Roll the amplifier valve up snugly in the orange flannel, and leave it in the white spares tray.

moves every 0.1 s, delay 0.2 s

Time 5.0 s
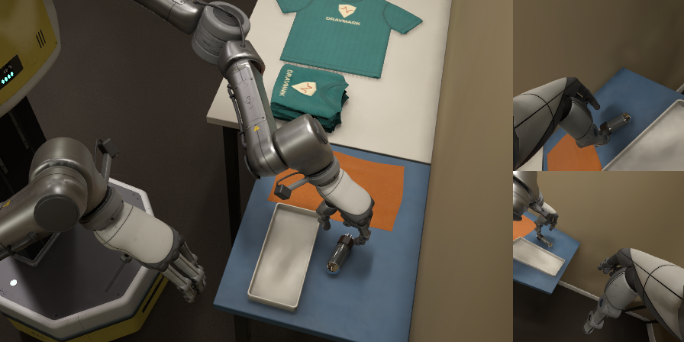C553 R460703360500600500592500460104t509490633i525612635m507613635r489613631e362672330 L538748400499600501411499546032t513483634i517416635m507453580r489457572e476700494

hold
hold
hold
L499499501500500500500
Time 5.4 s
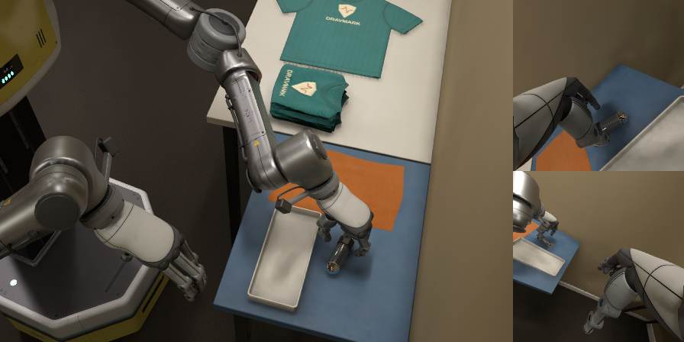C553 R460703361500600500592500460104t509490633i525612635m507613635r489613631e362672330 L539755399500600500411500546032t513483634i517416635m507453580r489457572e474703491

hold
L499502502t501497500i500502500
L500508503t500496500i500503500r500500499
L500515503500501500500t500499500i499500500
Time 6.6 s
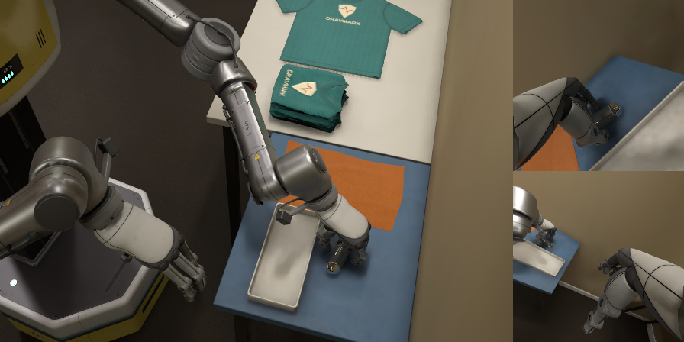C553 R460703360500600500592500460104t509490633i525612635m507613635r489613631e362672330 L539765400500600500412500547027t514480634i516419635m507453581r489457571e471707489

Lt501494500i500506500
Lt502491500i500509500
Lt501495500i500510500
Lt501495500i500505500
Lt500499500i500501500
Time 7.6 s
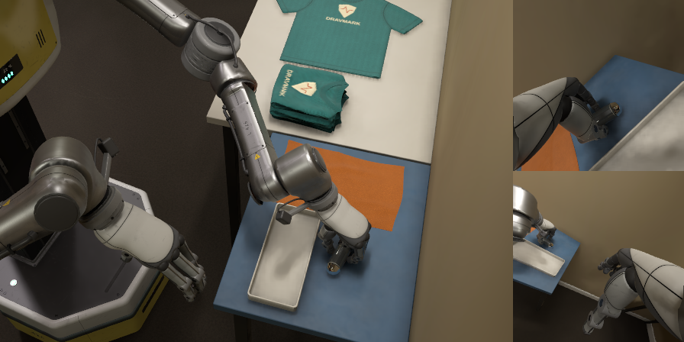C553 R460703360500600500592500460104t509490633i525612635m507613635r489613631e362672330 L539765400500600500412500547015t515472634i517428635m507453579r489457570e471707489

L497469514500499501500t501488497m500500497r500500497
L495472527500497501500t501489497m500500497r500500497e516496531
L493482543500496501500t501489497i501511497m500500497r500499497e516505545
L492494554500495500500t501489497m500500497r500499497e513512554
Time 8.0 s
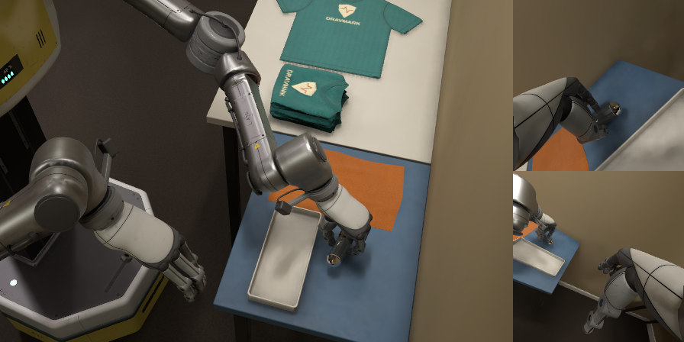C553 R460703360500600500592500460104t509490633i525612635m507613635r489613631e362672330 L539757402500600500411500546014t515471634i517428635m507453574r489457566e474705494

L491499559500494501500t501489498m500500497
L491499559500493501500t501489498m500500497r500499498
L491499559501494501500t501488498m500499498
L491502556501494501500t501488497m500499498r500499499
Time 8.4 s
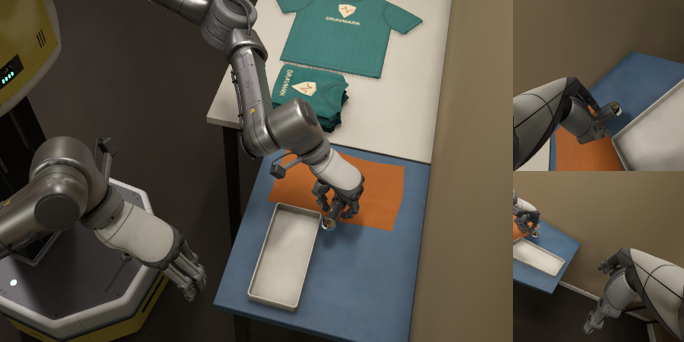C553 R460703361500600500592500460104t509490633i525612635m507613635r489613631e362672330 L536753421501600499408501540014t515471634i517429635m507453571r489456562e480709515

L492506552501494501500t501488497m500499499r500498499e496507544
L494514542500496501500t501488497e495508534
L496523525500498501500t501489497e493511519
L498528511t501489497e493513505
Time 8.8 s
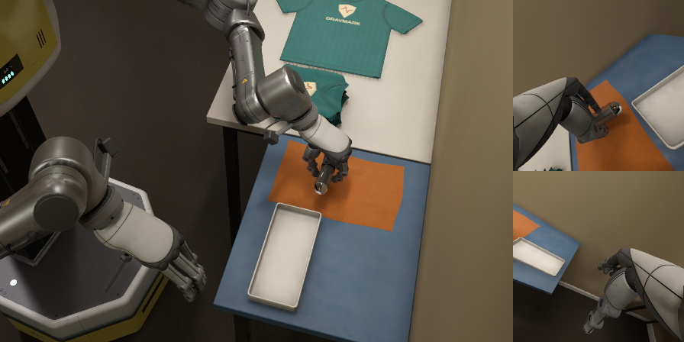C553 R460703361500600500592500460104t509490633i525612635m507613635r489613631e362672330 L532754446501600500405501531014t515471634i517429635m507452568r489454560e479714540

L499523503501499500500t501489497e495510497
L499515501t501488497
L499506501t501488498
L499501501t501489498
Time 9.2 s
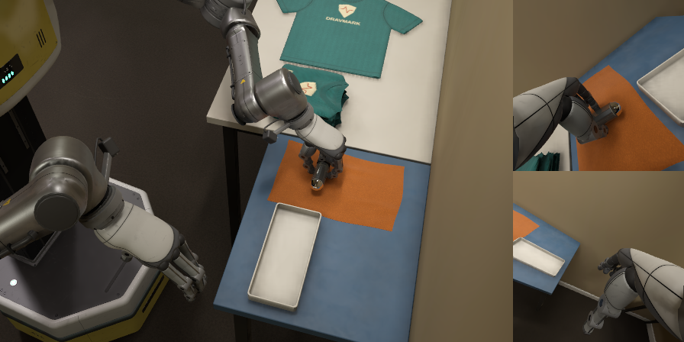C553 R460703361500600500592500460104t509490633i525612635m507613635r489613631e362672330 L532763450500600500404500530015t515471634i517429635m507452568r489453560e477718542

Lt501488497
Lt501488497
Lt501488497
Lt501489497
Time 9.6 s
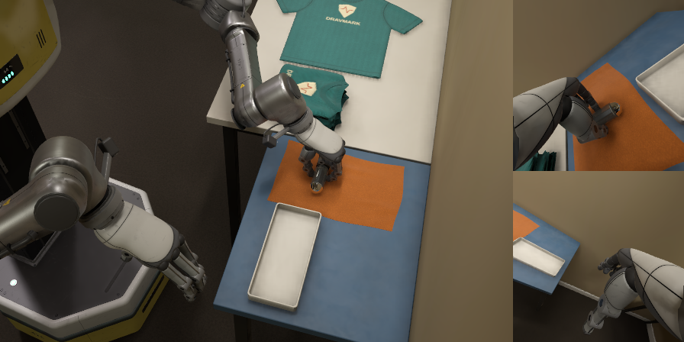C553 R460703361500600500592500460104t509490633i525612635m507613635r489613631e362672330 L532765450500600500404500529015t515471634i517429635m507452568r489453560e476719542

L499498501t500489497
Lt501489497
Lt501488497
Lt501488497
Lt500489497
Lt501490498i501509498
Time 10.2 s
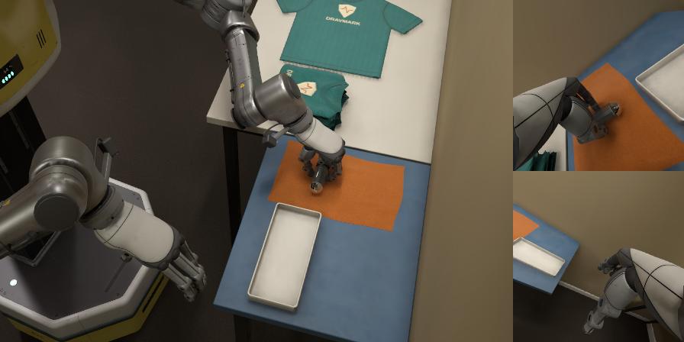C553 R460703361500600500592500460104t509490633i525612635m507613635r489613631e362672330 L532765450500600500404500529015t515471634i517429635m507452568r489453560e476719542

Lt500496499i500504499
Lt500501500i500499500
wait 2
Lt500501500i500499500
Lt500502500i500498500
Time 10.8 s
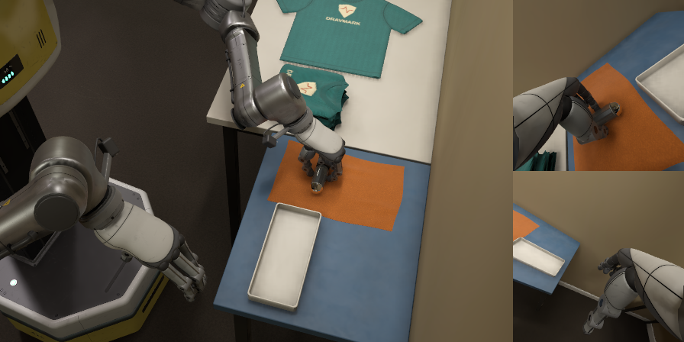C553 R460703361500600500592500460104t509490633i525612635m507613635r489613631e362672330 L532765450500600500404500529017t515473634i516427635m507452568r489453560e476719542

Lt499504500i500496500
Li500497500m500500502r500501502
Li500498500m500501506r500502505
L499498501i500499500m500500506r500501506
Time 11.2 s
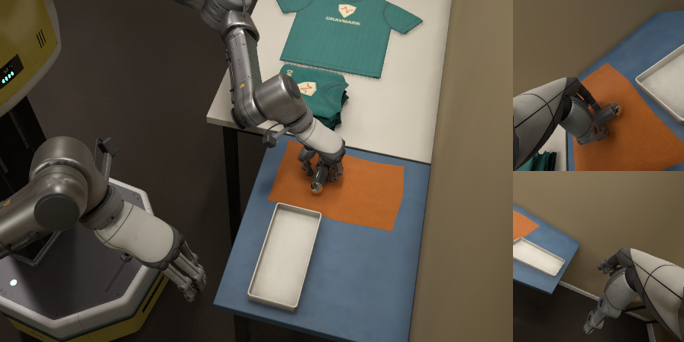C553 R460703361500600500592500460104t509490633i525612635m507613635r489613631e362672330 L532765450500600500404500529021t514476634i516424635m507452568r489453560e476719542

L499489501i500499500m500500507r500501506
L498478502m500500506r500501505
L490475504m500501505r500502504
L478480507m500500502r500501503
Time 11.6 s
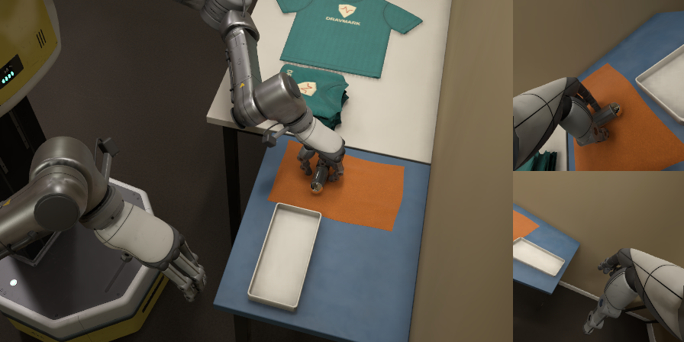C553 R460703361500600500592500460104t509490633i525612635m507613635r489613631e362672330 L532764450500600500404500529023t514477634i516422635m507452575r489455567e477718542

L468490509m500500501
L465499511e494506515
L473511509500500500500
L484521505m500500501
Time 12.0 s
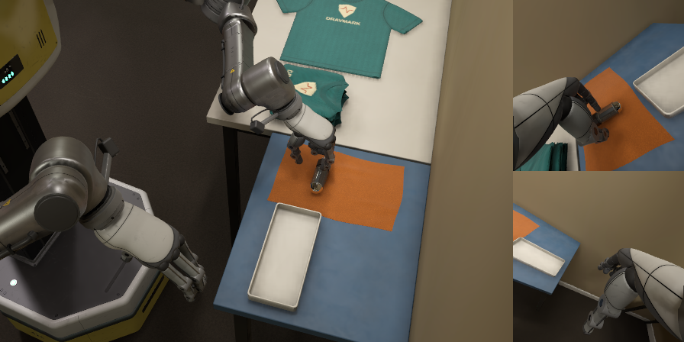C553 R460703361500600500592500460104t509490633i525612635m507613635r489613631e362672330 L524756452500600500404500529023t514477634i516422635m507453579r489456571e477718546

L493523502
L497518501
L499512501
L499509501
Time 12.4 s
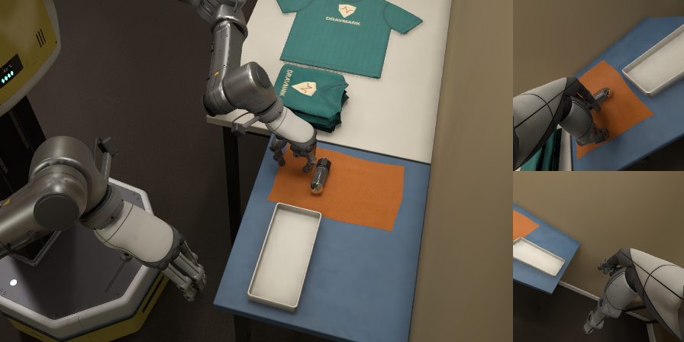C553 R460703361500600500592500460104t509490633i525612635m507613635r489613631e362672330 L517763454500600500404501529023t514477634i516422635m507453580r489456571e473722549

L499505502
hold
hold
L499505501500500500500
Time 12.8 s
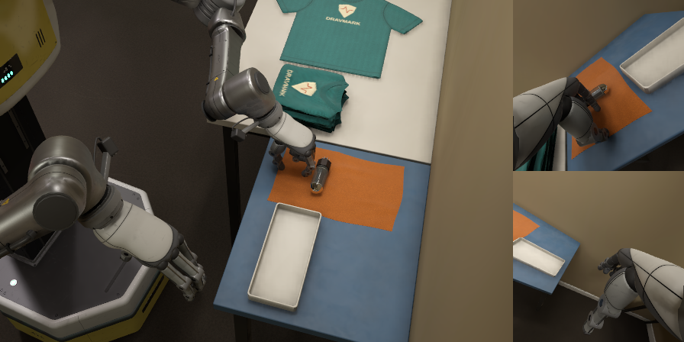C553 R460703361500600500592500460104t509490633i525612635m507613635r489613631e362672330 L516766454501600500404501529023t514477634i516421635m507453580r489456571e472723549

hold
L499503502
L499501502
L500501501t501497500i500504500
L501501501t501496500
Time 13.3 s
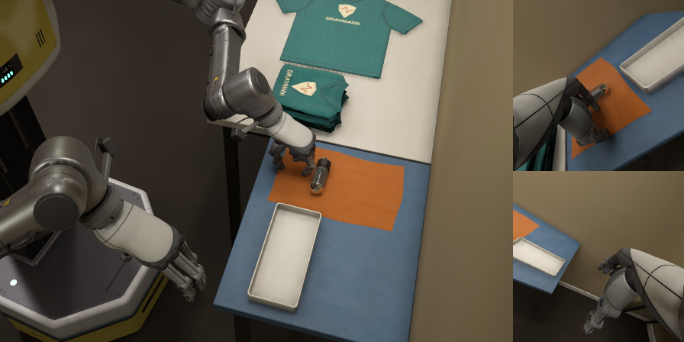C553 R460703361500600500592500460104t509490633i525612635m507613635r489613631e362672330 L516766454500600500404501529023t514477634i516421635m507453580r489456571e472723549

L502501501i500504500
L502501501t501496500i500505500
L502501501
L502501501t501497500i500505500
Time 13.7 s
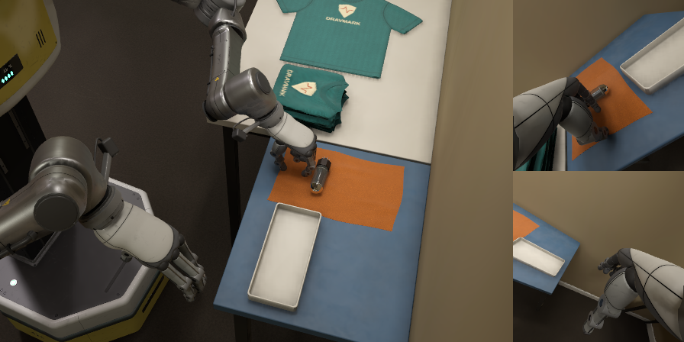C553 R460703361500600500592500460104t509490633i525612635m507613635r489613631e362672330 L517766454501600500404501529019t515474634i516425635m507453580r489456571e472723549

L502501501t500497500i500505500
L502501501t500497500i500505500
L502501501t500497500i500505500
L502501501t501496500i501505500
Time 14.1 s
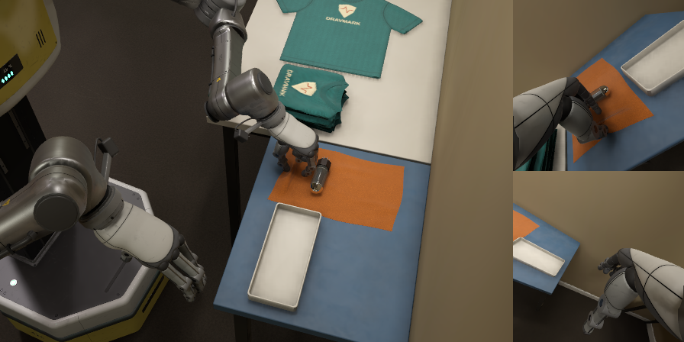C553 R460703361500600500592500460104t509490633i525612635m507613635r489613631e362672330 L518765454501600500404501529013t515470634i516429636m507453580r489456571e473723548

L502501501i501506500
L502501500t501496500i501506500
L502501500i500506500
Lt501497501i501507500
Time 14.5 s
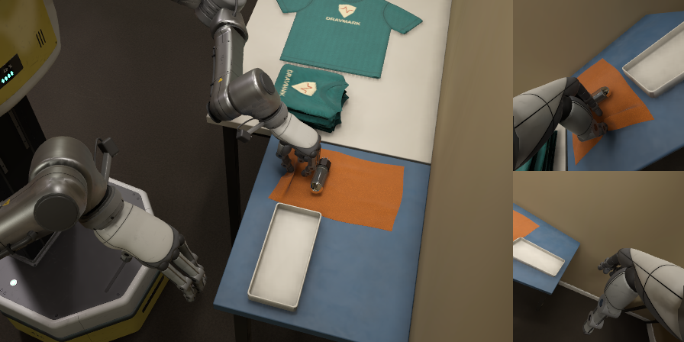C553 R460703361500600500592500460104t509490633i525612635m507613635r489613631e362672330 L519765453501600500404501529006t516466634i517435636m507453580r489456571e473723548

L501501501t501497500i501507499
L501502501t501496500i501508499
L501501500t501495500i501507499
hold
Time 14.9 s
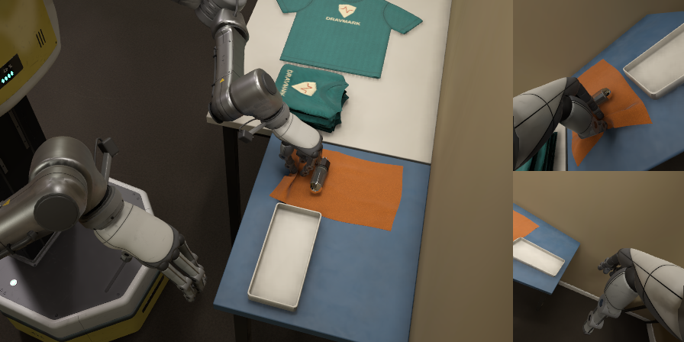C553 R460703361500600500592500460104t509490633i525612635m507613635r489613631e362672330 L520765453501600500404501529000t516463634i518442636m507453580r489456571e473723548

L500501501t501495500i501504499
Lt500496499i500502499
L496496502t501490497i501509497m500500499r500500499
L493490503t502482494i503518493m500500496r500500497e503495503
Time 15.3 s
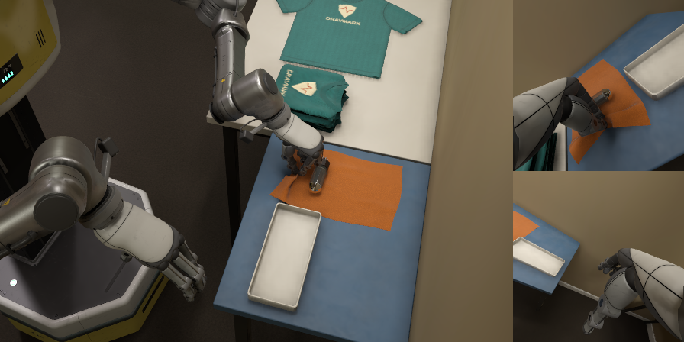C553 R460703361500600500592500460104t509490633i525612635m507613635r489613631e362672330 L521765453500600500404501529000t517461635i518446635m507453580r489456571e473722547

L491485503t503475490i505524488
L491483504t503475491i505524489m500500497r500500497
L493488503t503475491m500500497r500500497
Lt503475491m500500497r500500497
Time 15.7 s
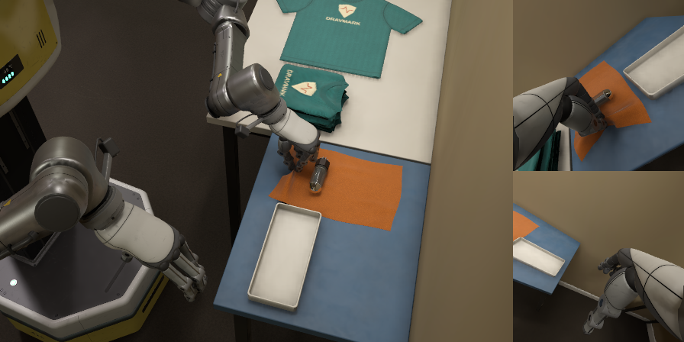C553 R460703361500600500592500460104t509490633i525612635m507613635r489613631e362672330 L518761454501600500404501529000t517461635i518446635m507453577r489456568e474721548

Lt503475491m500500497r500500497
Lt503475491m500500497r500499497
Lt503475491m500500497r500499497
Lt503475490m500500497r500499497
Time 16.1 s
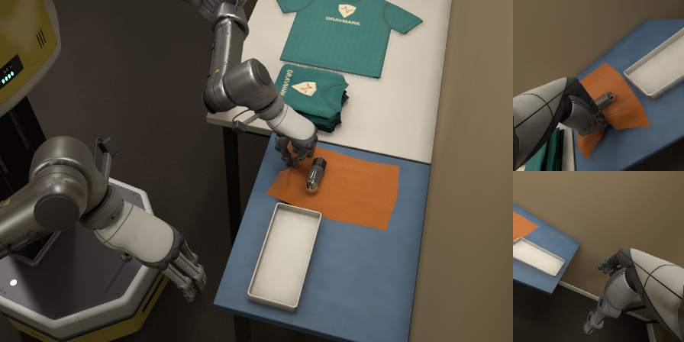C553 R460703361500600500592500460104t509490633i525612635m507613635r489613631e362672330 L517759454501600500404501529000t517460635i518446635m507453573r489456565e474720549

L500498501t503475490m500500497
L507496499t503475490m500499498r500499498
L516493496t503475491m500499498r499498499
L524492493t503475491
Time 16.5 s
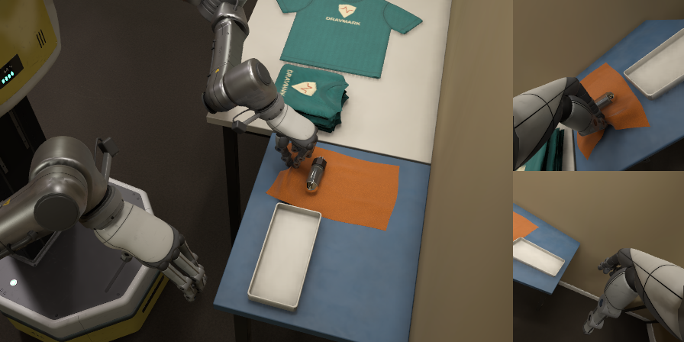C553 R460703361500600500592500460104t509490633i525612635m507613635r489613631e362672330 L518759454501600500404501529000t517460635i518446635m507452569r489455561e475720549

L529492492t503475491
L531495492t503475490
L531497492t503475490e508488483
L530499491t503475490
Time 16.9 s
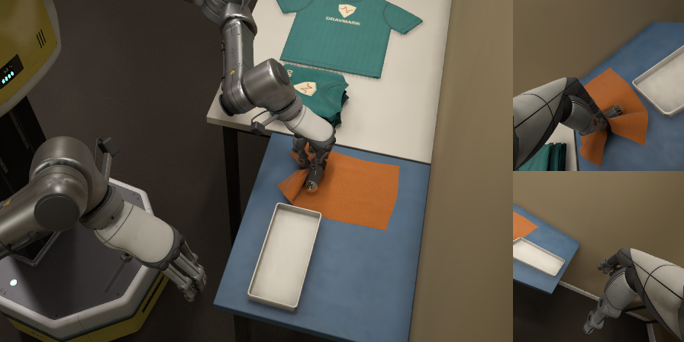C553 R460703361500600500592500460104t509490633i525612635m507613635r489613631e362672330 L528757451500600500404500529000t517460635i518446635m507452568r488453560e477717545

L530499492t503475490
L525501494t503475491
L519502495t503475491
L512502498t502480493i503518492m500500502r501501502
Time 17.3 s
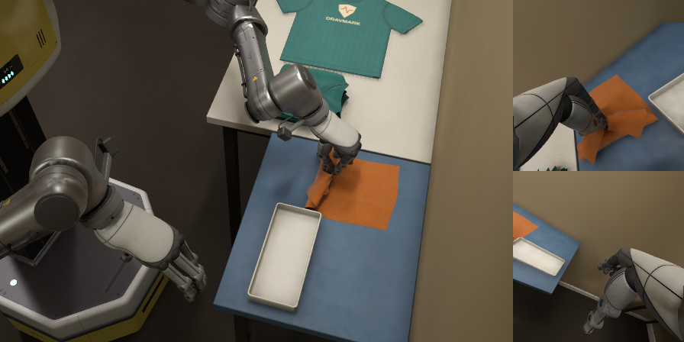C553 R460703361500600500592500460104t509490633i525612635m507613635r489613631e362672330 L540757447500600500404500529000t517460635i518446635m507452568r488453560e480713538

L507500499t501492497i501503498m500501506r501503506
L503499500t500502499i499491500m500501511r500501507
L502499500t499505500i497489500r500502508
L503499500t499507500i498489500m499500506
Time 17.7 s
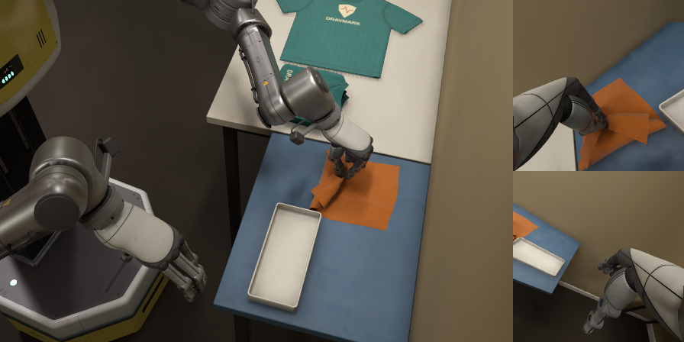C553 R460703361500600500592500460104t509490633i525612635m507613635r489613631e362672330 L545758445500600500404500529000t517459634i519444636m507453572r489455564e480712534

L503498500t499504500i499495500r500501503
L502493500t500501500i500499500
L501486500
L500475501499500500500
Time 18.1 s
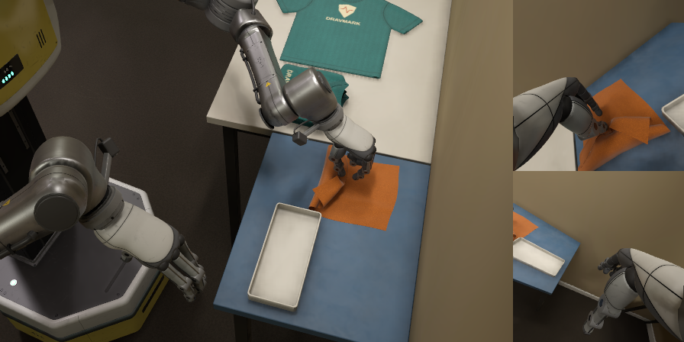C553 R460703360500600500592500460104t509490633i525612635m507613635r489613631e362672330 L547757445500600500404500529005t516465634i517434635m506453580r489457571e481712533

L497467501498500500500
L482474499492498498500
L465490497485495497500e490520523
L451504496479493496500e480537528
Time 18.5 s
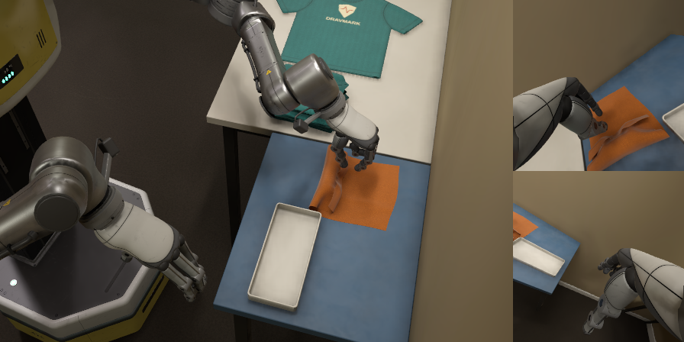C553 R460703361500600500592500460104t509490633i525612635m507613635r489613631e362672330 L546747444501600497404502529005t516465634i517434635m506453580r489456571e482708533

L446509495477492496500
L446511495477492496500
L449511494478493496500
L458509495482495497500
